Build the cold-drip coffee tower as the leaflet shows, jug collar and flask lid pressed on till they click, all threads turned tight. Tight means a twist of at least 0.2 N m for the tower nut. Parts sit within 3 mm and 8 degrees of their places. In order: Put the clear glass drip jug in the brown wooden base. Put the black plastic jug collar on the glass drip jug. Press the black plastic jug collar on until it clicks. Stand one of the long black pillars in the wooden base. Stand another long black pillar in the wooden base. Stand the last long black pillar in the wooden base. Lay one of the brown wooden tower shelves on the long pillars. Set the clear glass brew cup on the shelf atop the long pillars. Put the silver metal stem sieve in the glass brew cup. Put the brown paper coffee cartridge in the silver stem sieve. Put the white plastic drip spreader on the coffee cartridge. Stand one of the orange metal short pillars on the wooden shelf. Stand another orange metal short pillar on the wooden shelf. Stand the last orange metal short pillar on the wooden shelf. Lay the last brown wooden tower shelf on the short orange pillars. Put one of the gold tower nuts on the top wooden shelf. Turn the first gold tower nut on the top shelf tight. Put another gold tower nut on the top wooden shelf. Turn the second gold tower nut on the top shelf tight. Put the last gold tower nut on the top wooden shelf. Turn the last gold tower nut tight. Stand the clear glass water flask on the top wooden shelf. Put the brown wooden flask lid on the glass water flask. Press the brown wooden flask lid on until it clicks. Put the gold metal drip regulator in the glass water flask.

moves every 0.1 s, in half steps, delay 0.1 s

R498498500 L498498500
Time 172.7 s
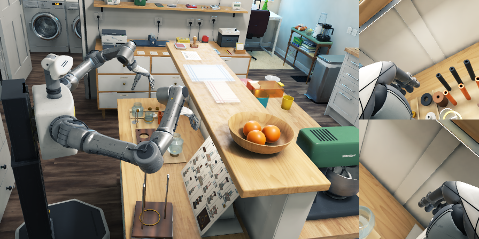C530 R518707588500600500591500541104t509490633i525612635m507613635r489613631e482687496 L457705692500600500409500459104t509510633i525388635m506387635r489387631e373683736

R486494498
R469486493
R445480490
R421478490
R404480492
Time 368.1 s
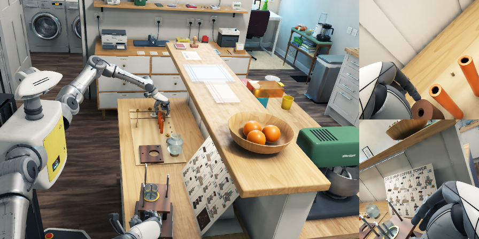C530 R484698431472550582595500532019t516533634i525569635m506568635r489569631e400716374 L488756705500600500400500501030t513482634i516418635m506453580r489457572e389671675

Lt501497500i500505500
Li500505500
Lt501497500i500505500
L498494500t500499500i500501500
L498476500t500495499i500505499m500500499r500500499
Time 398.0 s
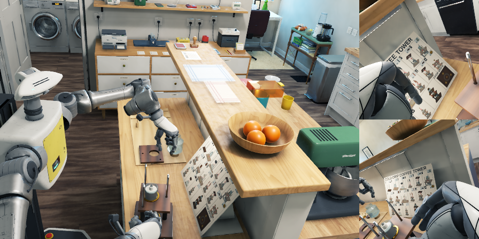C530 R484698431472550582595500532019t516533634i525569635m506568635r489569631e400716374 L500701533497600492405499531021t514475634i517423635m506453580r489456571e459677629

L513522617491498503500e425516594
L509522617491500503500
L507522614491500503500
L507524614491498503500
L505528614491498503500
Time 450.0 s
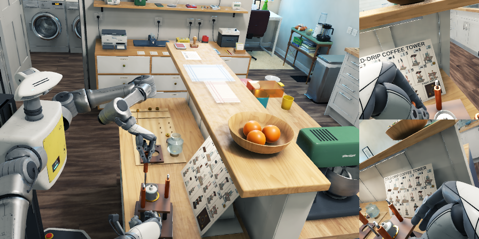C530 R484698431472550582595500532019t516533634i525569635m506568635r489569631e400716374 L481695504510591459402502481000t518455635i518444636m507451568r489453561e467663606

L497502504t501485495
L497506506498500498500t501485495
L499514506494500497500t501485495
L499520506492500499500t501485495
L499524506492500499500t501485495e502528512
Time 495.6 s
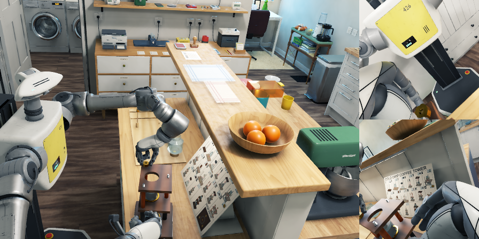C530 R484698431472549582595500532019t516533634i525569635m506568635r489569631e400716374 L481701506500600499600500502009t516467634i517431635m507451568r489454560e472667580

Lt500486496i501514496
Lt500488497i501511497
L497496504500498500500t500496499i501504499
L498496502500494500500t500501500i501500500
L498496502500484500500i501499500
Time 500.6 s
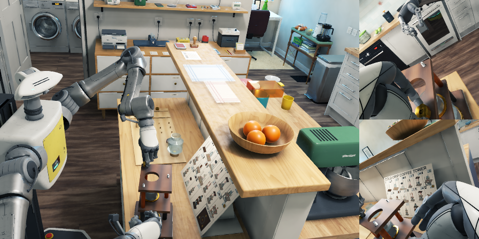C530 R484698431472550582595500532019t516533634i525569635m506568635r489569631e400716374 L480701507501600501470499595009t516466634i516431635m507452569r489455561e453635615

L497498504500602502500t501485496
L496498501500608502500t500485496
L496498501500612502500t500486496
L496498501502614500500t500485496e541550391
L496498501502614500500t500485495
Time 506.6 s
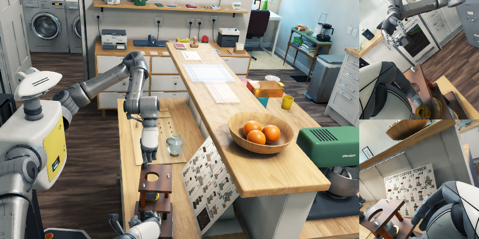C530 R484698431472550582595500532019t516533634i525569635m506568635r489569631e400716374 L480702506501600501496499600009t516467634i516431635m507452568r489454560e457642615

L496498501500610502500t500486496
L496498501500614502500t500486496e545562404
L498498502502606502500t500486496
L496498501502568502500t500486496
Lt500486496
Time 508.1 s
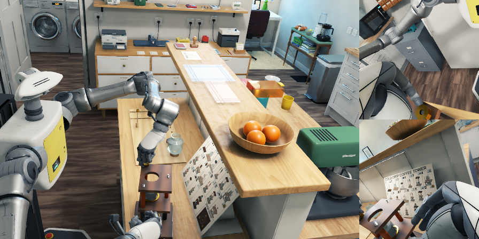C530 R484698431472550582595500532019t516533634i525569635m506568635r489569631e400716374 L481701507500600501547499588013t515469634i516429635m507452568r489454560e465656608

L498496502496398497500e443400532
L496498501496404497500i500499500m500500501r500500501
L493496503496408497500t500501500m500501506r500502505
L495498503498408498500r500503507
L498500502498398498500m499500506r500503507e499474464
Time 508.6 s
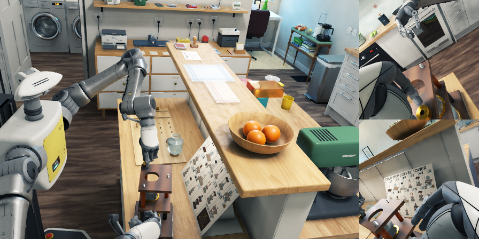C530 R484698431472549582595500532019t516533634i525569635m506568635r489569631e400716374 L480701506499600501459499591017t515472634i516426635m507452570r489454562e452633615

L498500500498390498500m499500503r500501506
L498498500500388498500r500500504
L498496500500388498500m500500502e494448390
L498498500503388496500m500500502
L498500502505386497500m500500502r500500501
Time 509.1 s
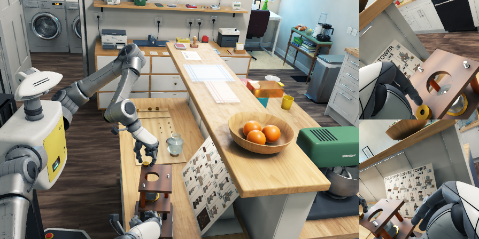C530 R484698431472550582595500532019t516533634i525569635m506568635r489569631e400716374 L480701506498600499402499518017t515473634i517426635m507453576r489457570e451624598

L498502502504386499500m500500502e485472370
L498502502502400498500m500500502
L496502501502442498500m500500502
L495500503502480498500m500500502
L497498506502496498500
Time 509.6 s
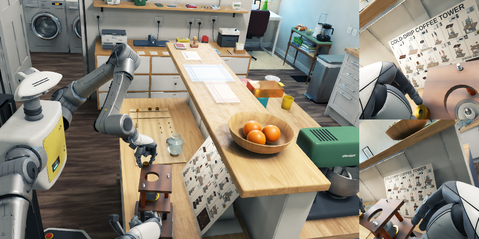C530 R484698431472549582595500532019t516533634i525569635m506568635r489569631e400716374 L480702506500600499422499437017t515473634i517426635m507453578r489457571e448617573

hold
L498498502502502500500t501497500i500502500
L498498502502512500500t501494500i500505500
L498498502500518500500
Lt501495500i500505500
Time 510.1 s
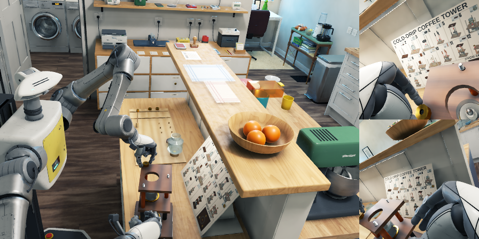C530 R484698431472550582595500532019t516533634i525569635m506568635r489569631e400716374 L480702506500600501421500439014t515470634i517427635m507453580r489457571e448617572

L497498504500506500500t500499500i500501500
Lt501494498i501506498r500500499
L498500502500510500500t501488496i501511496m500500497r500500497
L498500502498536500500t501484495i502515495
L499498504498564500500t501486496i502514496m500500496r500500497e511512562
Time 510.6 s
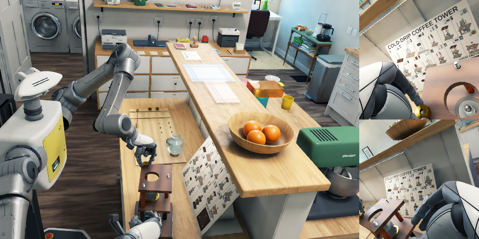C530 R484698431472550582595500532019t516533634i525569635m506568635r489569631e400716374 L480702506500600501416500446009t516467634i517431635m507453579r489457570e449617575

L499498504498590500500t501486496m500500497r500500497
L498498502498604500500t501486496m500500497r500500497
L498498502498610502500t501486496m500500497r500500497e516550618
L498498502498614502500t501486496m500500497r500499497
L498498502498614500500t501486496m500500497r500499497e503552598
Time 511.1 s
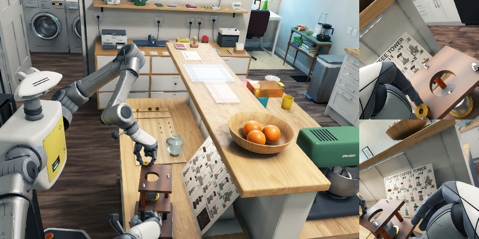C530 R484698431472550582595500532019t516533634i525569635m506568635r489569631e400716374 L480702507500600501402500522009t516467634i517431635m507453574r489457565e452624598

L497498504498610500500t501486496m500500497r500499497
L498498502496602501500t501486496m500500497
L498498502495594503500t500487496m500499497r500499498
L498498502498592502500t500487496e538580518
L496498499498596500500t500487496r500498499e564634504
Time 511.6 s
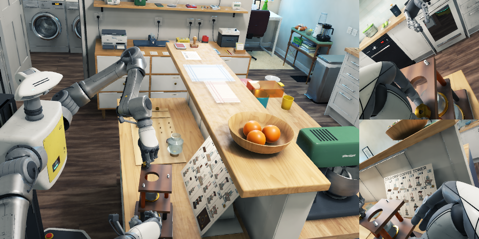C530 R484698431472550582595500532019t516533634i525569635m506568635r489569631e400716374 L480702507500600501462500592009t516466634i516431635m507452569r489455561e452634615

L498498502500600502500t500486496e566636478
L498498502500606502500t501486496
L496498501502610502500t500487496
L496498501502614502500t500487496e542552397
L496498501502614502500t500487496
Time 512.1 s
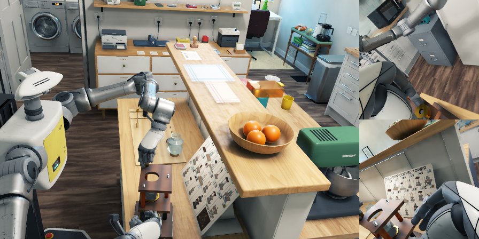C530 R484698431472550582595500532019t516533634i525569635m506568635r489569631e400716374 L481702507501600499551500586009t516466634i517431635m507452568r489453560e466662608

L496498501502614500500t500486496e523510378
L495498503502594500500t500486496
L495496503504550501500t500486496
L495498503t500486496
Lt501485496
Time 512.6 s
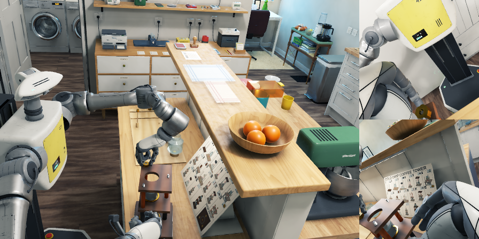C530 R484698431472549582595500532019t516533634i525569635m506568635r489569631e400716374 L480702506499600498598501520010t516467634i517432635m507452568r489453560e471666586

Lt501485496
L495498503502498498500t500492498i501507498
L497498504502496498500t500499500i500501500
L497496504502490498500t500501500i500499500
L497494504500480498500i500499500e498490512
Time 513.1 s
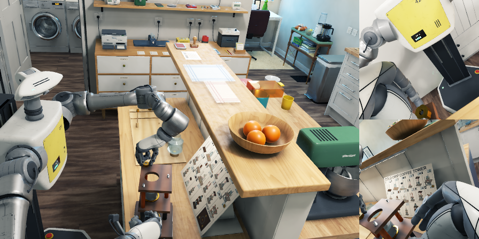C530 R484698431472550582595500532019t516533634i525569635m506568635r489569631e400716374 L480702506499600499598501520011t515468634i517431635m507452568r489453560e471666585

L497494504500458500500i500499500
L497494504500424500500t500500499i500499500
L497494504500398500500t500502500i500497500e480476594
L497496504500388500500t500503500
L497496504498388500500m500500501r500501501e460446593
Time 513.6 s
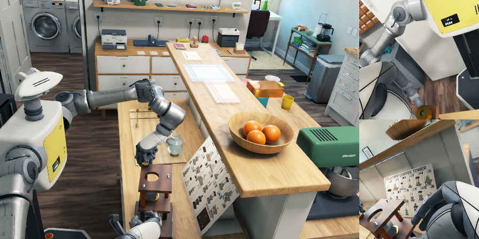C530 R484698431472549582595500532019t516533634i525569635m506568635r489569631e400716374 L480701506500600501575499566014t515470634i517429635m507452568r489453560e469662599

L498498502496386497500m500501506r500502505
L498498502496390497500i500499500r500501506e447412557
L496496501496398497500m500500507r500501506e445402528
L495496503496404497500r500501506
L493498503498406498500m499499504
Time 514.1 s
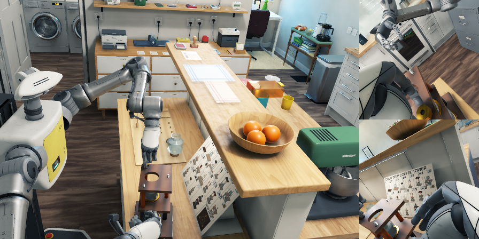C530 R484698431472550582595500532019t516533634i525569635m506568635r489569631e400716374 L481701506500600501485499599017t515473634i517426635m507453574r489455566e456641616

L496498501498408498500r500501503
L498498500498402498500m500500502
L498498500498394498500m500500502e503460430
L498498500500388498500
L498498500503386496500m500500502
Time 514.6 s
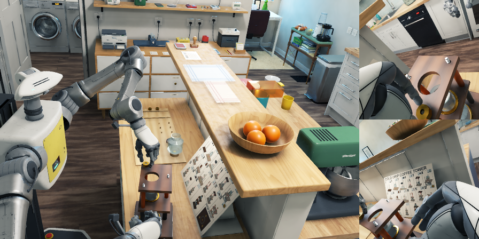C530 R484698431472550582595500532019t516533634i525569635m506568635r489569631e400716374 L480701507499600500414499551018t515473634i517426635m507452579r489456571e452629608

L498498502503386496500m500501501e489452375
L498498502503388496500
L498500502504386499500e473462369
L498502502504386499500
L496500499504416499500e482490406
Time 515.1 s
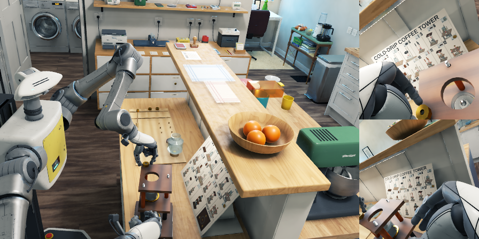C530 R484698431472550582595500532019t516533634i525569635m506568635r489569631e400716374 L480702507499600499412499453017t515473634i517426635m507453580r489457571e449618578

L498498502502460498500
L497498504502490498500
L497498506
Li499500500
Lt501496500i500503500
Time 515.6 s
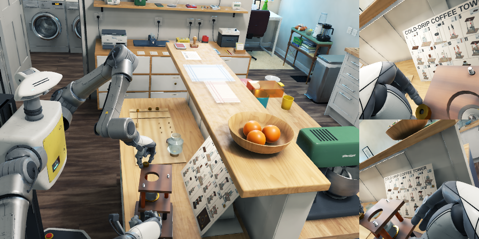C530 R484698431472550582595500532019t516533634i525569635m506568635r489569631e400716374 L480702507500600500436500423017t515473634i517426635m507453580r489457571e447616567

L498498502500498500500t501495500i500504500
Lt501495500i500505500
Lt501496500i500505500
L498498502500502498500t500501500i500505500
Lt500497499i500503499
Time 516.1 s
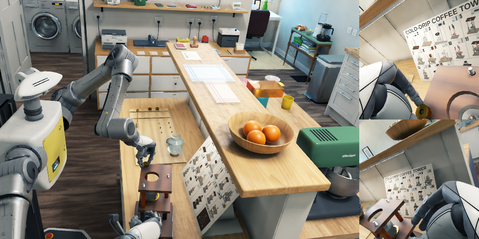C530 R484698431472550582595500532019t516533634i525569635m506568635r489569631e400716374 L480702506500600501436500423011t515469634i517430636m507453580r489457571e446616567

L498498502500514500500t501491497i501508497m500500498r500500498
L498498502500532500500t501485496i502513496m500500496r500500497
L497498504498560500500t501485496i502514496r500500497
L497498504498588500500t501486496m500500497r500500497
L497498504498606502500t501486496i502514496m500500497r500500497e521522604
